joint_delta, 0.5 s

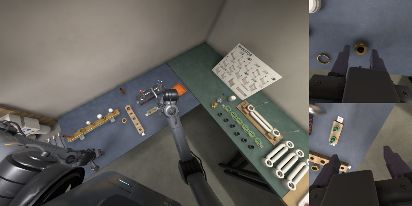R joints 19 -9 -37 84 17 -106 22, 462 33 231, 0 0 -100, 0 -100 0, 94. L joints -6 74 -93 110 11 -35 134, -10 381 42, 0 0 -100, 76 -65 0, 44. Torso joints 638. Base. Head 22 69. Camera 212 21 945, 34 14 -93, 37 -93 0

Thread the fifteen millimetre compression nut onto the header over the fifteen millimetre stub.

L502463509443481525513501 B500500500 E501500
